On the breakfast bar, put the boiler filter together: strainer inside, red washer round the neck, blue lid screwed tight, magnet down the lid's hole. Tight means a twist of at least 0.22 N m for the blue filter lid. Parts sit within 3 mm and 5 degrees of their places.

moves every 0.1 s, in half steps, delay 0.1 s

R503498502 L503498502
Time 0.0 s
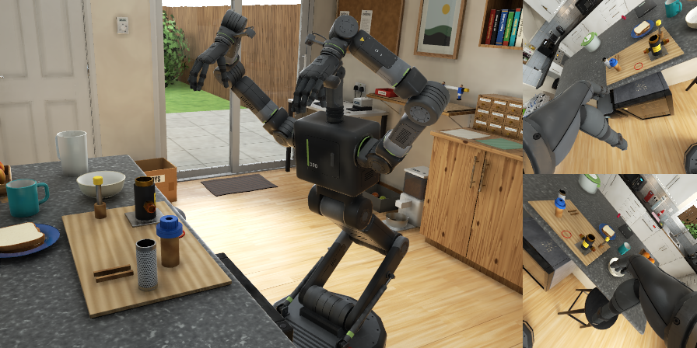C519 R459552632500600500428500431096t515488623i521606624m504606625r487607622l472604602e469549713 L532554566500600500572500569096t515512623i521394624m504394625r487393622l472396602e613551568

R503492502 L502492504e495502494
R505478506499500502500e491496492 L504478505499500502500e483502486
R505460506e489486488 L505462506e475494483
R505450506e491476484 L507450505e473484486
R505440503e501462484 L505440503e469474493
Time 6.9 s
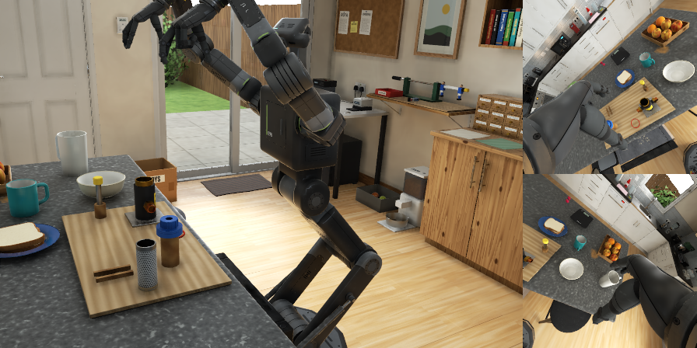C519 R404523645500600500408500460096t515488623i521606624m504606625r487607622l472604602e439527712 L450525558500600500592500540096t515512623i524395624m506394625r490460568l478461563e514532532

L502508490500498500500t500494501i500510501m500507500l501500497e510502493
L500520473500496500500t500489501i500515501m500512500e523506484
L497540449500492500500t500485501i500512500m500512500e542512472
L495554429500492500500t500487501i500504500m500512500e557516464
L495568415500492500500t500495500i500504500m500505500e556528460
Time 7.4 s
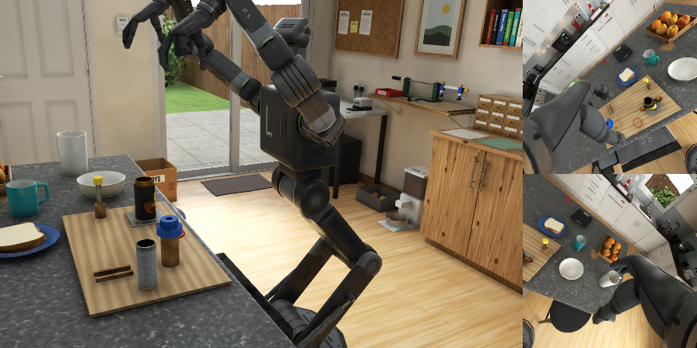C519 R404523645500600500408500460096t515488623i521606624m504606625r487607622l472604602e439527712 L448532549500600500590500544074t515497625i524410626m506407625r490460566l479461560e521534528

L494572411501494501500t500496500m500505500e546542461
L493574409500492500500t500496500i500502500m500501500
L491572410500492500500t499500500
L491572413499492501500t500497500i500502500m500502500
L491572413499492501500t500501500i500499500m500501500
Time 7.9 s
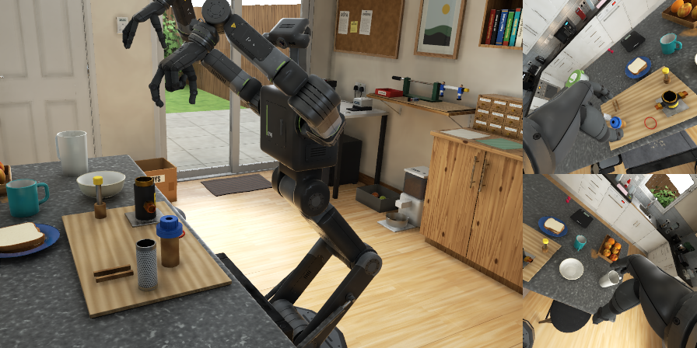C519 R404523645500600500408500460096t515488623i521606624m504606625r487607622l472604602e439527712 L446551526500600501587500550067t515494625i524412626m506411625r490460566l479461560e530546519

L493572412499492501500t500498500i500501500m500501500
L493572409500492500500t500501500
L493570412500494500500
L493572412499494501500
L491572413499492501500
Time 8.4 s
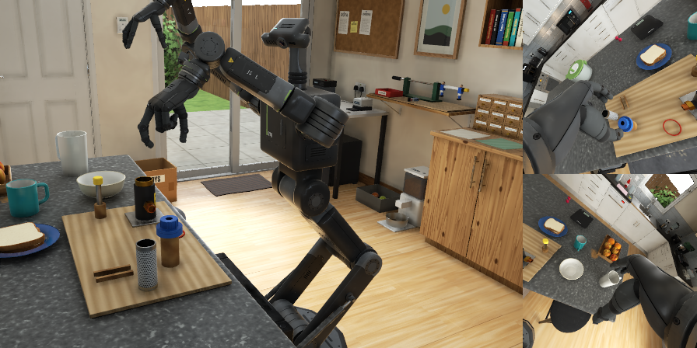C519 R405523645500600500408500460096t515488623i521606624m504606625r487607622l472604602e439527712 L444570503500600500584500555066t515493625i524413626m506412625r490460566l479461560e534557515

L491572413499492501500
L493570415499492501500
L493572415499492501500
L493574415500492500500
L492574418500492500500
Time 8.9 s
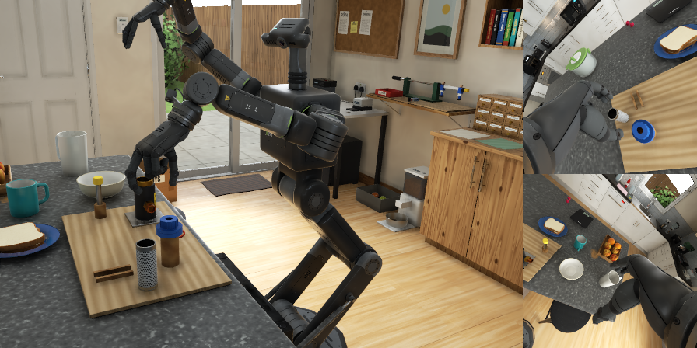C519 R405522645500600500408500460096t515488623i521606624m504606625r487607622l472604602e439527712 L441589481500600501580500560066t515493625i524413626m506412625r490460566l479461560e533564514

L492566429499494501500
L494558446497496500500e480514502
L497544470
L499532490499498501500
L501518501
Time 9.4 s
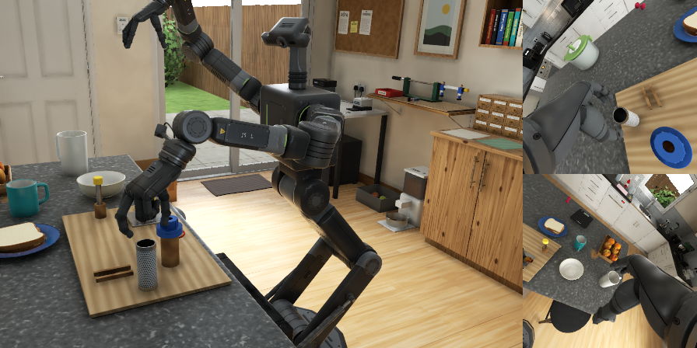C519 R405523645500600500408500460096t515488623i521606624m504606625r487607622l472604602e439526712 L440603468500600500578500563066t515493625i524413626m506412625r490460566l479461560e530569514

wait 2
L500496503
hold
L500500503t500497500i500503500m501504500
L500508500t500496500i500504500m501505500
L499516499i500504500m500505500
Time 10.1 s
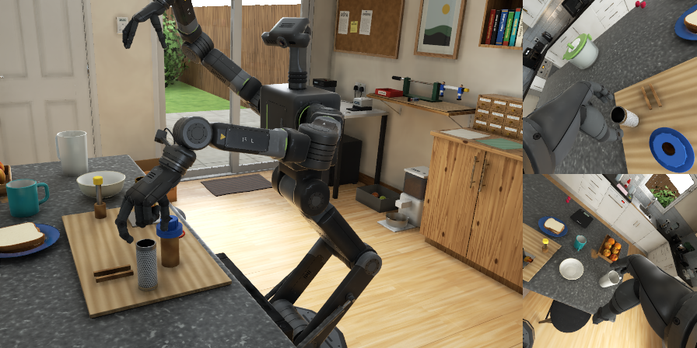C519 R405522645500600500408500460096t515488623i521606624m504606625r487607622l472604602e439526712 L440605468500600500578500563061t515492625i524415626m507415625r490460566l479461560e530569514

L497524500t500496500i500504500m500505500
L499526501t500496500i500505500m500505500
L500522503m500505500
L501514501t500496500i500505500m500505500
Lt500496500i500505500m500505500
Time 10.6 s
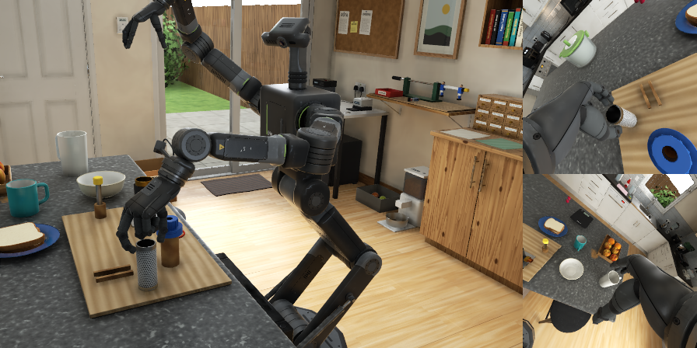C519 R405523645500600500408500460096t515488623i521606624m504606625r487607622l472604602e439526712 L439611468500600500578500563051t515487625i524421626m506422625r490460566l479461560e530572514

Lt500496500i500506500m500505500
Lt500496500i500506500m500505500
Lt500496500i500506500m500505500
Lt500495500i500506500m500505500
Lt500500499i500506500m500505500
